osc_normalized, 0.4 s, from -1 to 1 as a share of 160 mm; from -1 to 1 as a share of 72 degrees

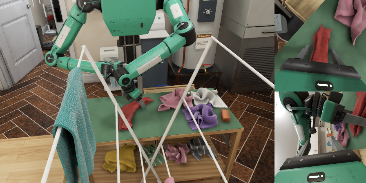R 440 -13 987, 69 71 14, 9 11 -99, 74. L 522 -1 855, -23 35 -91, 85 52 -1, 75. Base. Camera 1498 -81 1531, -85 7 -53, 10 99 -4

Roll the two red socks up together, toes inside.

[0.000, 0.000, 0.000, 0.000, 0.000, 0.000, -0.34, 0.000, 0.000, 0.000, 0.000, 0.000, 0.000, 0.28, 0.000, 0.000, 0.000]
